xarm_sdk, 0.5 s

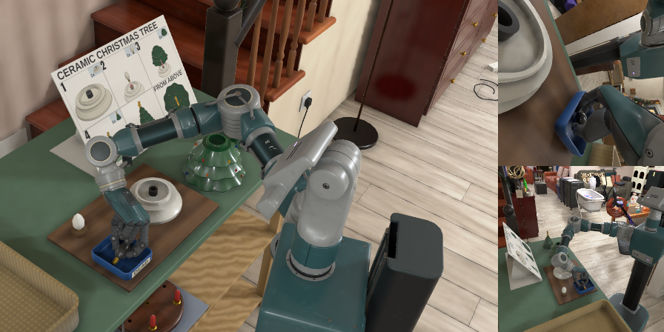R 451 -174 33, 8 49 -87, -99 15 0, 21, tips 15 27 124, 24 61 125, 6 66 125, -10 43 56, -22 42 51. Camera 84 654 1075, 10 -75 -65, -97 -23 11
arm.set_servo_cartesian([450.7, -174.4, 32.9, -180.0, 30.0, -98.8])
arm.set_gripper_position(187)
arm.move_thumb(14.9, 27.4, 124.3)
arm.move_index(23.9, 60.9, 124.7)
arm.move_middle(5.9, 66.1, 124.9)
arm.move_ring(-10.3, 42.8, 55.9)
arm.move_little(-22.1, 42.1, 50.7)

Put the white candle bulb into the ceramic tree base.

arm.set_servo_cartesian([468.6, -177.1, 94.6, -181.2, 25.8, -106.0])
arm.set_gripper_position(436)
arm.move_thumb(14.8, 13.3, 124.3)
arm.move_index(23.9, 79.4, 125.8)
arm.move_middle(5.9, 80.6, 125.0)
arm.move_ring(-10.2, 40.6, 62.1)
arm.move_little(-21.1, 39.9, 55.8)
